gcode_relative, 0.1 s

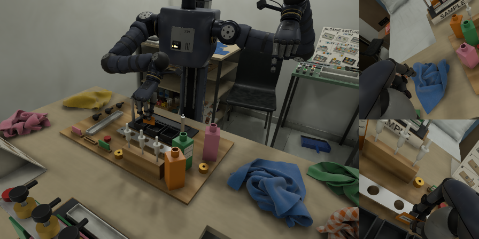R 563 45 901, 10 7 -99, 98 -20 8, 0, tips 14 37 124, 23 51 126, 6 53 125, -10 43 56, -22 42 51. L 413 450 1129, 0 0 -100, -100 0 0, 72, tips 15 12 123, 15 -105 124, 6 -44 74, -10 -40 67, -21 -38 60. Base. Camera 1227 435 1357, -80 -31 -52, -38 92 3

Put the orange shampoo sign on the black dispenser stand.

T1 G91 G1 X-12.0 Y17.7 Z-1.7 A0.3 B-0.5 C0.0 S0.0
T2 G91 G1 X0.0 Y0.0 Z0.0 A0.0 B0.0 C0.0 S72.1
